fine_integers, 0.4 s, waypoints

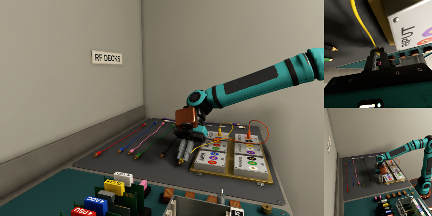R 694 85 33, 13 64 -76, -98 19 0, 12. Base. Camera 520 740 342, 35 -92 -19, -93 -35 -1
69403,8483,3347,-16077,19458,5975,1238,0,0,0

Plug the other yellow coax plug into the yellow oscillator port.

64552,5089,15268,-20833,18477,4849,38,-4,2,2
